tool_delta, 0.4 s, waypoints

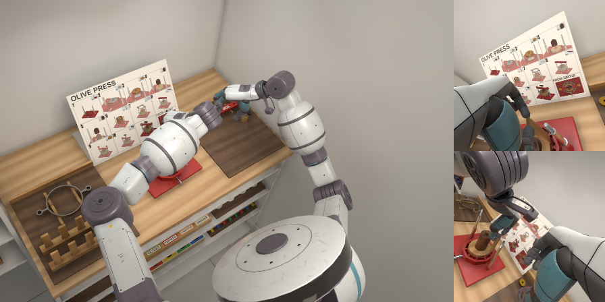R 182 1171 1028, -16 99 5, -94 -17 29, 45, tips 22 25 153, 34 90 155, 9 91 154. L -4 1257 959, -1 100 1, 89 1 -46, 8, tips 24 -37 133, 27 -76 136, 8 -56 78. Base. Camera 1430, 12 80 58, 99 -15 0

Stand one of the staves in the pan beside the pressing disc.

R500501499500500500499t500500500i500500500m500500500 L501500524500500494492t500494498i501506497m500500500 B500500500
